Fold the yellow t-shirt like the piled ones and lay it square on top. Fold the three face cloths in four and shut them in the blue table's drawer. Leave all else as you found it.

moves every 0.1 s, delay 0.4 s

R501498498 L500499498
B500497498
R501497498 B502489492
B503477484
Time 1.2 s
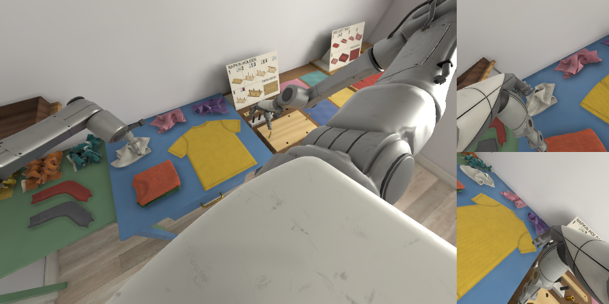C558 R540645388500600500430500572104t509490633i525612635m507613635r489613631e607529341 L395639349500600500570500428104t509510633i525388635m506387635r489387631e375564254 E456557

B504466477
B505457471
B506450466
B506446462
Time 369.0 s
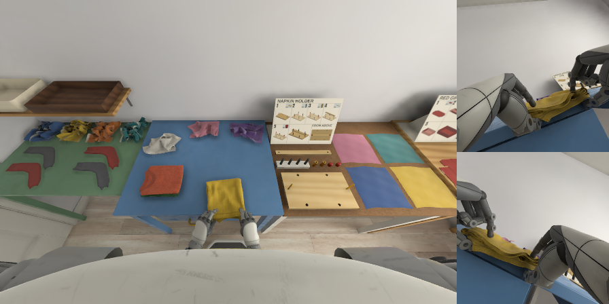C554 R515700299479556580500418557017t515526633i517570635m507547574r489545566e585640213 L485700299547551573500582443014t515472633i517431634m507453573r489455565e431637195 E500554

Rt500504500m500500501 L499500499t500495499
R500500498i500498500 L500500498t500495499i500503499
Rt499502500i500498500m500501500 L500501498t500497500i500502500
R501501498t499503500i500497500m500501499r500500499 Lt499498500i500502500m500499499r500500499
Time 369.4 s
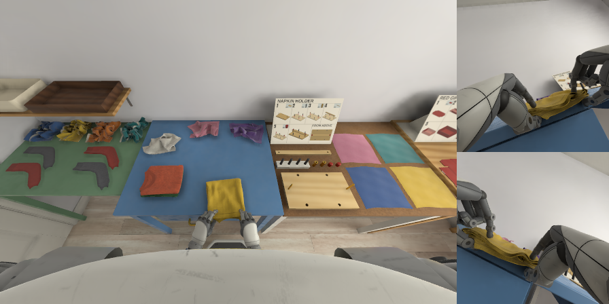C554 R515700299479556580500418557011t515530633i517567634m507547574r489545566e585640213 L485700299547551573500582443010t515469633i517433634m507453573r489455566e431637194 E500554

Rt500503500m500500497r500501498 L499500499t499498500i500503500m500499498r500499497
R500501498t500503499i501496499m500500497r500501497 L499501498t500497499m500499497
R500501498t500503499i501496499m500500497 Lt500497499i501503499r500499497
R500501498t500503499m500501498r500501498 L500501498t500497499i501503499m500500498
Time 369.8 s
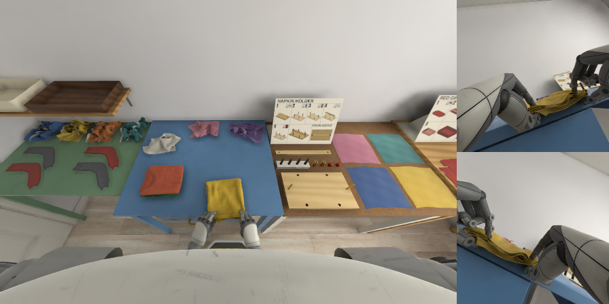C554 R515700298479556580500418557007t516534633i517565634m507547574r489545566e585640212 L484700298547551573500582443004t516464633i517436634m507453573r489455566e431637194 E500554

R500501498500499499500t499502500m500501498 L500501498t499498500
R500501498t499502500 L500502498t500498500
R500501499500500500500t499502500r500500499 Lt500498500
Ri500496499 Lt500498500i500503500m500499499
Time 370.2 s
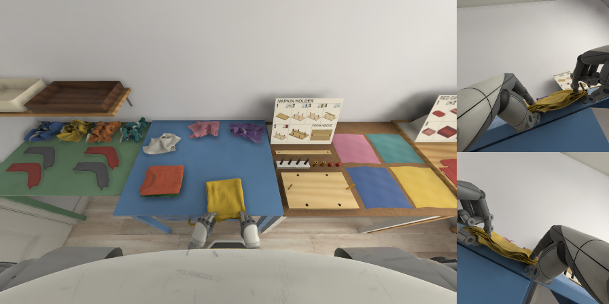C554 R515701297479556580500418557003t516536632i518563634m507548570r489546563e585640212 L484701297547550573500582443001t517462632i518438634m507452571r489454562e431637194 E500554

Rt499503499i500495499 Lt500498499
Rt500505499i501493498 Lt500498499i500505499
Rt500507498i501491497m500500499 Lt500496499i501506498
Rt500508498i502489497 Lt500494499i501508498r500499499
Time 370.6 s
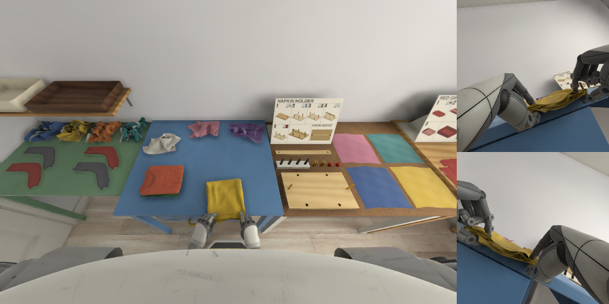C554 R515701297479556580500418557003t516537633i518564634m507548569r489546561e586640212 L484701297547550573500582443001t517462633i518437634m507452570r489454562e431637194 E500554

Rt500509497i502487496 Lt500492498i501509497
Rt500510496i502485495r500501499 Lt500491497i501511496m500500499
Rt500511497i502485495 Lt501490497i502513496
Rt500510497 L500501500499500500500t501488496i503515495
Rt500510497 Lt501489496r500500499
Rt501511496i503484494 L500501499t500488496
Rt501511496 Lt501489496i502515494
R500498500t501511496 L500499500t500489496
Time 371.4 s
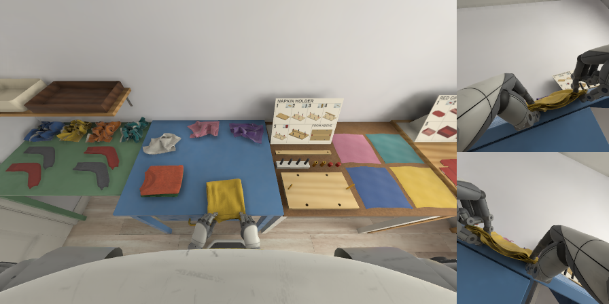C554 R515701297479556580500418557000t517540632i517563635m507548568r489547560e586640212 L484701297547550573500582443000t517459633i517438635m507451568r489453561e431637194 E500554

R501490501497500500500t500511496e505495490 L499491500498500500500t500489496i501516494
R501482502496500500500t500511496e509493485 L498482501496500500500t500489496
R501478502496500500500t500511497e510492485 L499478501495500500500t501490497i502514495
R500478503496500500500t500509497i502487495 L500477502495500500500t500494498i502509497
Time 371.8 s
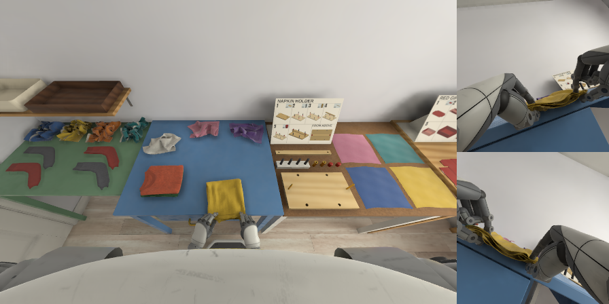C554 R515701297479556580500418557000t517540633i518563635m507548568r489547560e586640212 L484701297547550573500582443000t517458633i519438635m507451568r489453560e431637193 E500554

R500479506494500500500t500504499i501492497 L500478505495500500500t500498500i501505499
R500479510494500500500t499501500i500495499 L499479508494500500500t500497499r500500501
R500479511494500500500t499501500 L499480510494500499500t500497499m500500501
R500480512495500500500t500502500r500499501 L500481510495500499500t500495499i501506498
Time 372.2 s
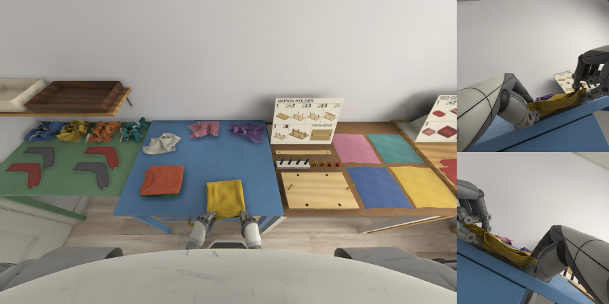C554 R516695297479560577500421561000t517541632i518561634m507548568r489547560e588638207 L484695297547554570500579439000t517459633i517440635m507451568r489453560e431634188 E500554

R500481513495500500500t500504499i501494498m500500501 L500481511495499500500t500495499
R499484511496500500500t500504499 L499484510496499500500t500495499
R500490506t500504499i501494498 L500490506498500500500t500495499
Rt500504499 Lt500495499
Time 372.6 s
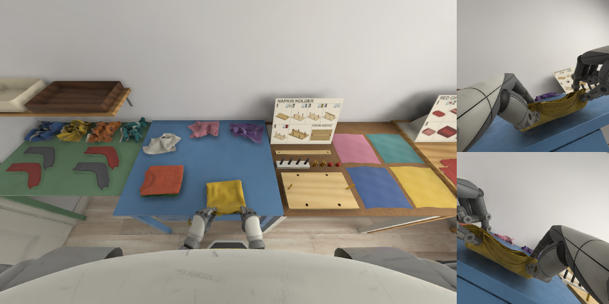C554 R516687301479567572499427568000t517540633i517560635m507548568r489547560e590635202 L484687300547560565500573432000t517460633i518440635m507451568r489453561e432631183 E500554

Rt500504499 Lt500495499i500506498
Rt500504499 Lt500495498i500507498
Rt500504499 Lt500495498
Rt500504499 Lt500494498i501507498
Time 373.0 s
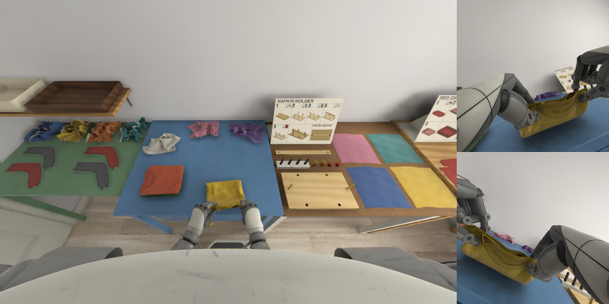C554 R516680305479571568499431572000t517540633i518560635m507548569r489546561e589635199 L484681303547564561500569428000t517460634i518440635m507451568r489453561e435630181 E500554

R499500500t500504499 Lt500494499
Rt500504499 Lt500494499
Rt500504499
Rt500504499 Lt500493498i501507498
Rt500504499 Lt500493498
Rt500504499 Lt500493498i501508498
R500494505497500500500t500504499e491499491 L500494505497500500500t500493498
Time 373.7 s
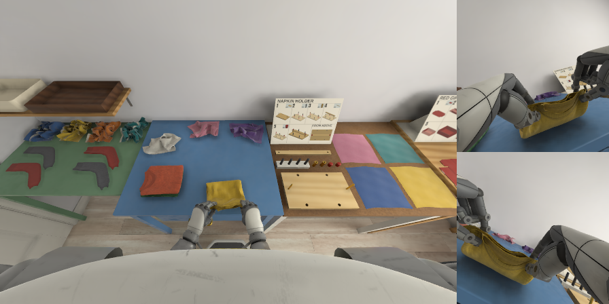C554 R516680305479570568499430572000t517540633i518560635m507548569r489546561e589635200 L484680303547563562500570428000t517460634i517440635m507451568r489453561e435630181 E500554

R500487512493500500500t500504499 L499487512493500500500t500493498
R500482515490500500500t500506498i501493498 L499482517491500500500t501492498i502508497
R500480517490500500500t500508498i501491497e453500476 L499481518490500500500t501492498
R500479518491501500500t501509497i502489496m500500499r500500499e450501484 L499481518490500500500t501492498
R500479518492501500500t501511496i502488495e473505502 L499481518491500500500t501492497i501509497
R500481519492501500500t501513496i503486495e506510523 L499481519491500500500t501492497i501508497
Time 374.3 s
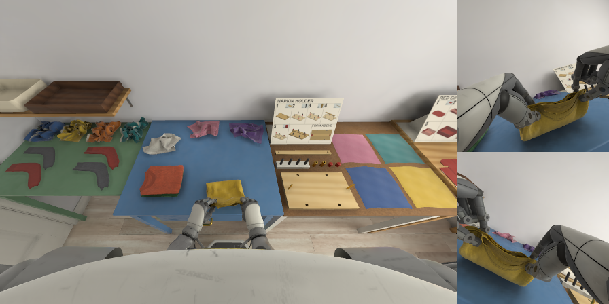C554 R516677308479575563499435576000t517540633i518560635m507548569r489546561e584635196 L484677306547567557500565424000t517460634i517441636m507451568r489453561e436630181 E500554

R500483519491500499500t501514495i503485494e523513537 L500482519491500500500t501492497
R501484518491500499500t501514495e522513540 L501482519491500500500t501492498
R500483517491500499500t501514495e515511539 L500483519492500500500t501492498e509511523
R499483517490500500500t501512496i501487495r500501500 L499483518491499500500t501492498e500512527
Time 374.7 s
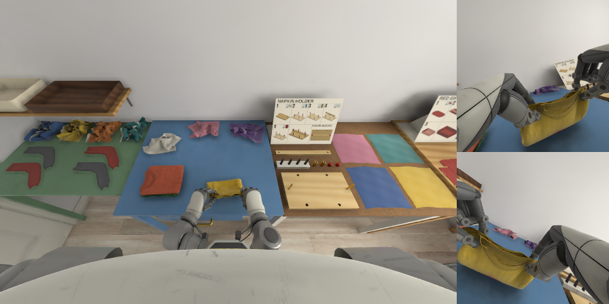C554 R516669315478582553500446584000t517540633i518559635m507548568r489546560e569636191 L484670314547574547500553415000t517460634i518441636m507451569r489453561e444632185 E500554

R498484517490500500500t501514495i501485494 L499484517490499500500t501492498e493513530
R499485516489500499500t501514495 L499485517490500500500t501492498e489515534
R500485516489500499500t501515495 L500485517490500500500t501492498e485514538
R500484517489500499500t501515495 L500484518489500501500t501492498e482513543
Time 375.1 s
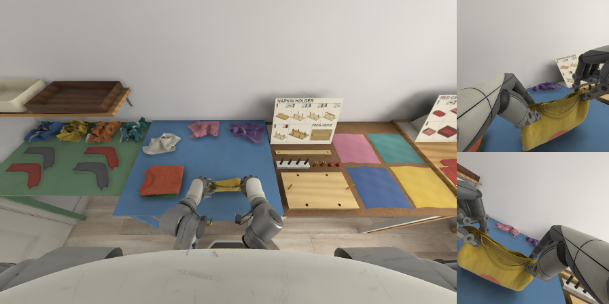C555 R516662322479588541500458591000t517540633i519559635m507548568r489546560e576641206 L483663321547580537500542409000t517460634i518441635m507451569r489453561e448637193 E500554

R500484518489500500500t501515495 L500485518489500500500t501492497e480511546
R499485517489500500500t501515495 L499485518489500500500t501490497i501509497e478509549
R499485517489500499500t501515495e494501547 L499485517489500500500t501490497i501510497e477507551
R500484517489500499500t501516495e502496553 L499484517489500500500t501491497i501509497e477504553
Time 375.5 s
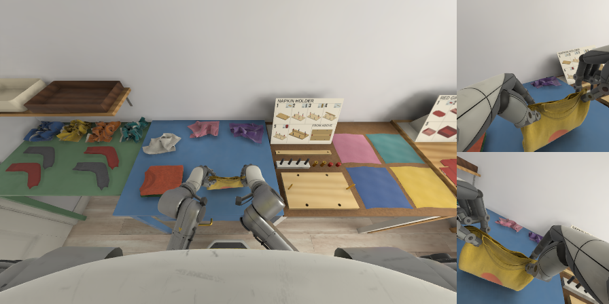C555 R516657328479594527500472596000t517540634i518558635m507548568r489547560e578644223 L484657328547585524501527404000t517460635i518441635m507451569r489453561e444642206 E500554

R501484518488501500500t502516494e501494552 L500485518489500500500t501489496i501511496m500500499e478500554
R501485519489501500500t502516494e494493547 L500485519489500500500t501486495i501513495e478496555
R500485519489500500500t502516494i503485494e495490546 L500485519489501500500t501484495i502514495r500500499e479493556
R499484519489500499500t501515495i502486495e501486549 L499484519489501500500t502483494i503516494e480489555
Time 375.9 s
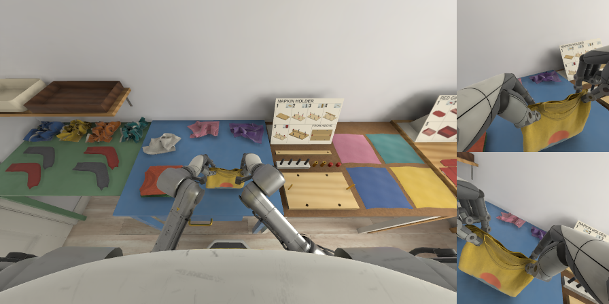C555 R516651335479597511499488599000t517539634i518558635m507548568r489547560e576645241 L484651335547588510501511401000t517460634i518442636m507451569r489453561e435646227 E500554

R500484519489500499500t501515495e500484547 L499484519489500500500t502482493i503517493e481486553
R501489513492500500500t501516495i502485494 L500489514492500500500t502481493e487489537
R501494505t501513496i502488496 L500494505t502481493e494494517
Rt501508498i501493498 Lt501484495i502513495
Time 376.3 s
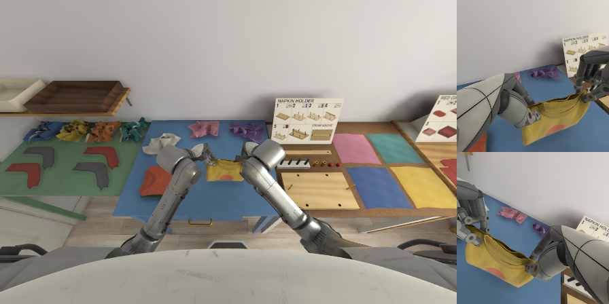C555 R516645343479598495500505600000t517539634i518558635m507548568r489547560e575642261 L484645343547588495500495400000t517461634i518442635m507451568r489453560e426645249 E500554

R500498497t501508498i501494498 Lt501490497i501508497
Rt501509498i501493498r500499501 Lt501491498i501507498
Rt501509498m500500501 Lt501490497m500500501r500500501
Rt501509498 Lt501490497
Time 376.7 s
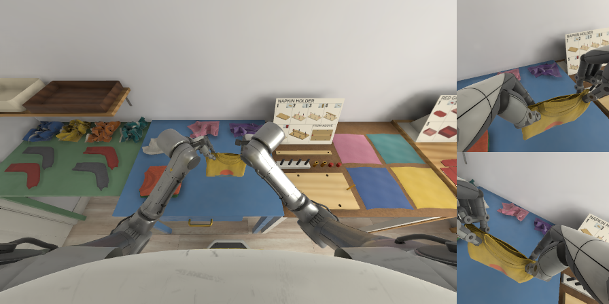C555 R516641347479597486500515599000t517539634i518558635m507548568r489547560e575638273 L483642346547587487500485401000t517461634i518443635m507451568r489453560e421641263 E500554

Rt501509497i501492497 Lt501490497
Rt501510497 Lt501490497
Rt501510497 Lt501490497
Rt501510497 Lt501490497
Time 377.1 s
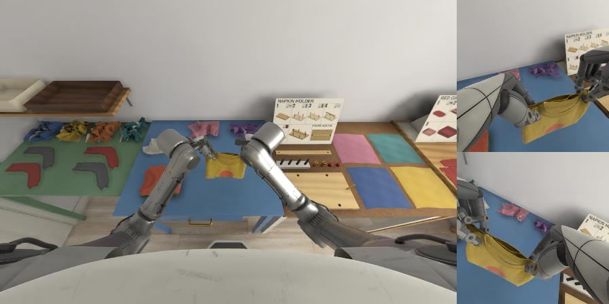C555 R516641347479597486500514599000t517538635i518558636m507548568r489546561e574638274 L483642347547587487500486401000t517461635i518442636m507451568r489453560e420641264 E500554

Rt501510497 Lt501490497
Rt501510497 Lt501490497
Rt501510497 Lt501490497
Rt501510497 Lt501490497
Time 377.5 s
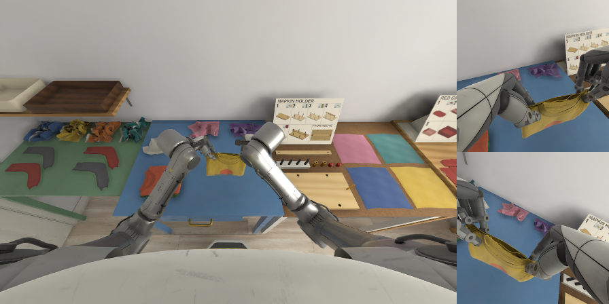C555 R516641347479597486500514599000t517539635i518558635m507548569r489546561e574638274 L483641347547587487500486401000t517461635i518442636m507451569r489453561e420641263 E500554

Rt501510497 Lt501490497
Rt501510497 Lt501490497
Rt501510497 Lt501490497
Rt501510497 Lt501490497
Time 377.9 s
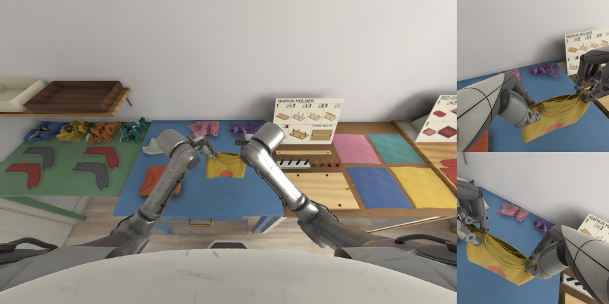C555 R516641347479597486500514599000t517539635i518558635m507548569r489546561e574638273 L483642347547587487500486401000t517461635i518442636m507451569r489453561e420641263 E500554

Rt501510497 Lt501490497
Rt501510497 Lt501490497
Rt501510497 Lt501490497
Rt501510497 Lt501490497
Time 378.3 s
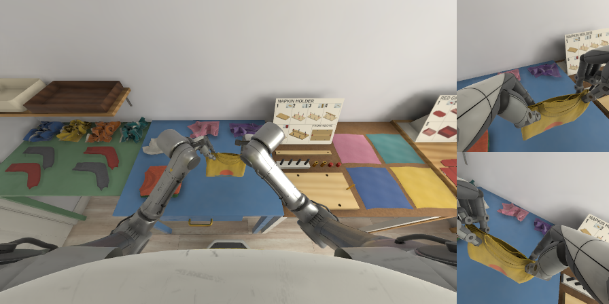C555 R516641347479597486500514599000t517539635i518558635m507548569r489546561e574638274 L483641347547587487500486401000t517461635i518442636m507451569r489453561e420641263 E500554

Rt501510497 Lt501490497
Rt501510497 Lt501490497
Rt501510497 Lt501490497
Rt501510497 Lt501490497
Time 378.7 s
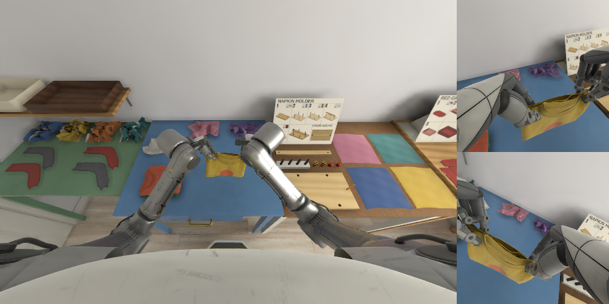C555 R516641347479597486500514599000t517539635i518558635m507548569r489546561e574638274 L483642347547587487500486401000t517461635i518442636m507451569r489453561e420641263 E500554

Rt501510497 Lt501490497
R500498499t501510497 L500498499t501490497
R500493499t501510497e500494502 L500493499t501490497e500494502
R500486499t501510497e500486501 L500486499t501490497e500486502
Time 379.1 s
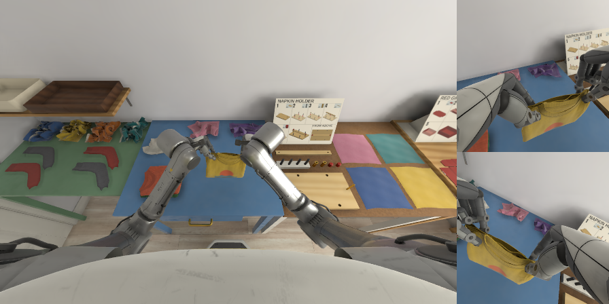C555 R516641347479597486500514599000t517539635i518558635m507548569r489546561e574638274 L483642347547587487500486401000t517461635i518442636m507451569r489453561e420641263 E500554

R501481499t501510497e501480501 L500481499t501490497e500481501
R501483498t501510497e500482500 L501482499t501490497e501482501
R500489498t501510497e500489500 L501489499t501490497e501489501
Rt501510497 Lt501490497
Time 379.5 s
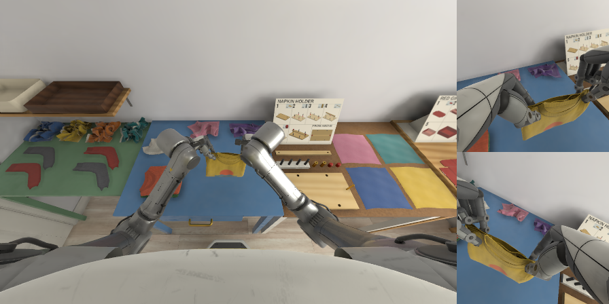C555 R516641347479597486500514599000t517539635i518558635m507548569r489546561e574639274 L483641347547587487500486401000t517461635i518442636m507451569r489453561e420642263 E500554

Rt501510497 Lt501490497
Rt501510497 Lt501490497
Rt501510497 Lt501490497
Rt501510497 Lt501490497
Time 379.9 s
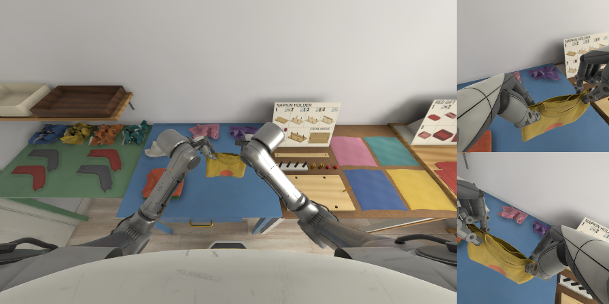C555 R516641347479597486500514599000t517539635i518558635m507548569r489546561e575638274 L484642347547587487500486401000t517461635i518442636m507451569r489453561e421641264 E500554

Rt501510497 Lt501490497
Rt501510497 Lt501490497 B500500503
Rt501510497 Lt501490497 B501500510
Rt501510497 Lt501490497 B503499520
Rt501510497 Lt501490497 B505498530
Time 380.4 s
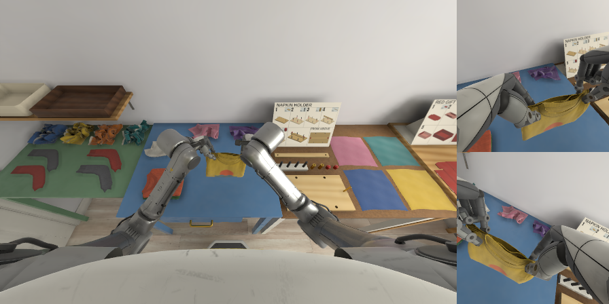C555 R516641347479597486500514599000t517539635i518558635m507548569r489546561e575638274 L484641347547587487500486401000t517461635i518442636m507451569r489453561e421641264 E500554

Rt501510497 Lt501490497 B506498540
Rt501510497 Lt501490497 B507498548
Rt501510497 Lt501490497 B508498556
Rt501510497 Lt501490497 B508497563
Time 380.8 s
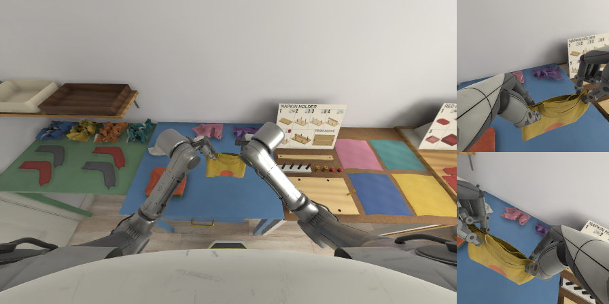C555 R516641347479597486500514599000t517539635i518558635m507548569r489546561e575638273 L484641347547587487500486401000t517461635i518442636m507451569r489453561e421641265 E500554

Rt501510497 Lt501490497 B509497569
Rt501510497 Lt501490497 B510497574
Rt501510497 Lt501490497 B511497578
Rt501510497 Lt501490497 B512497581
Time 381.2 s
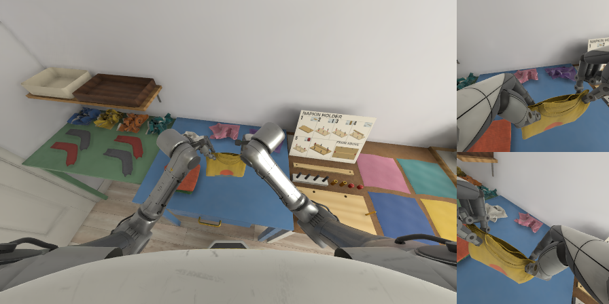C555 R516641347479597486500514599000t517539635i518558635m507548569r489546561e576638271 L484641347547587487500486401000t517461635i518442636m507451569r489453561e421641265 E500554

Rt501510497 Lt501490497 B512497583
R500499499t501510497 Lt501490497 B512497583
Rt501510497 Lt501490497 B511497582
Rt501510497 Lt501490497 B511497580
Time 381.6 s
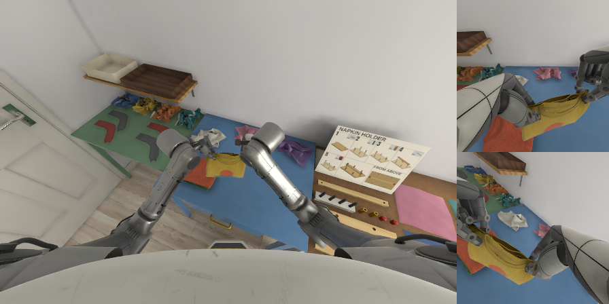C555 R516641347479597486500514599000t517539635i518558635m507548569r489546561e576638271 L484641347547587487500486401000t517461635i518442636m507451569r489453561e422641265 E500554

Rt501510497 Lt501490497 B511497577
Rt501510497 Lt501490497 B510497572
Rt501509497 Lt501490497 B509497567
Rt501509497 Lt501490497 B508498560
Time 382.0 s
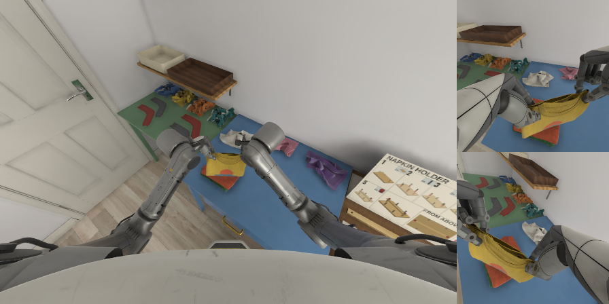C555 R516641347479597486500514599000t517539635i518558635m507548569r489546561e576638271 L484641347547587487500486401000t517461635i518442636m507451569r489453561e422641265 E500554

Rt501509497 Lt501490497 B508498553
Rt501509497 Lt501490497 B506498545
Rt501509497 Lt501490497 B505498537
Rt501509497 Lt501490497 B504499527
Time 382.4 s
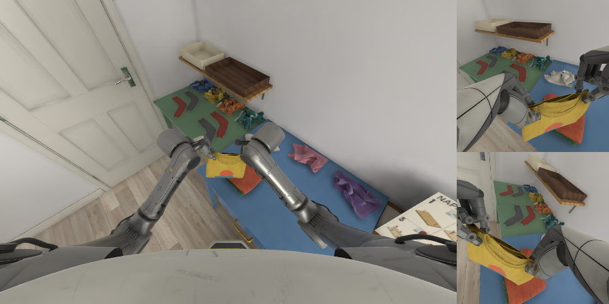C555 R516641347479597486500514599000t517539634i518558635m507548569r489546561e576638271 L484641347547587487500486401000t517461635i518442636m507451569r489453561e422641265 E500554

Rt501509498 Lt501490497 B503499517
Rt501509498 Lt501490497 B501500508
Rt501510498 Lt501490497
Rt501509497 Lt501490497
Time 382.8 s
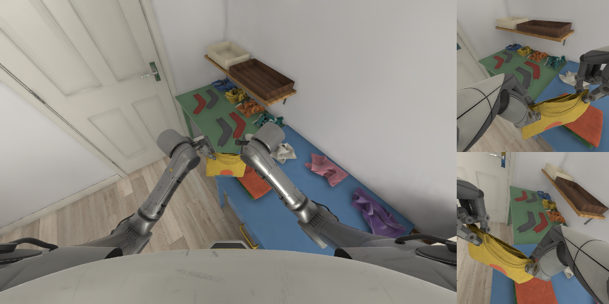C555 R516641347479597486500514599000t517539634i518558635m507548569r489546561e575638272 L484641347547587487500486401000t517461635i518442636m507451569r489453561e421641264 E500554

Rt501509497 Lt501490497
Rt501509497 L500499499t501490497
Rt501509497 Lt501490497
Rt501509497 Lt501490497
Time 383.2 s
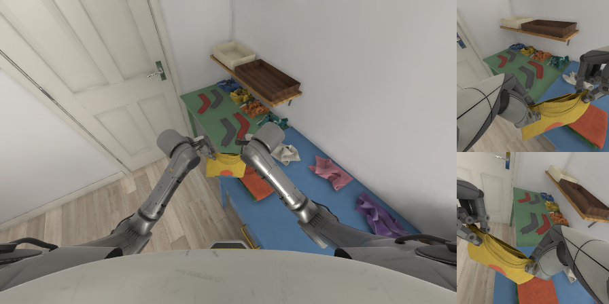C555 R516641347479597486500514599000t517539635i518559636m507548569r489546561e575638273 L484641347547587487500486401000t517461635i518442636m507451569r489453561e421641263 E500554

Rt501509497 Lt501490497
Rt501509497 Lt501490497
Rt501509497 Lt501490497
Rt501509497 Lt501490497
Rt501509497 Lt501490497
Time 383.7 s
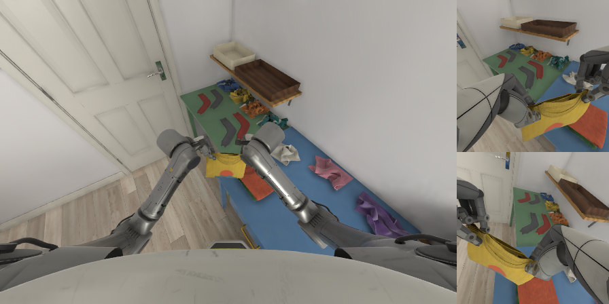C555 R516641347479597486500514599000t517539634i518559636m507548569r489546561e575638274 L484641347547587487500486401000t517461635i518442636m507451569r489453561e421641263 E500554

R506499498500499500500t501509497 L506499497500499500500t501490497
R515499498499497500500t501509498 L516499493499497500500t501490497
R522499497498495500500t501509498 L523500490498495500500t501490497e515503501
R524499497498494500500t501509498 L525500489498494500500t501490497e508500504
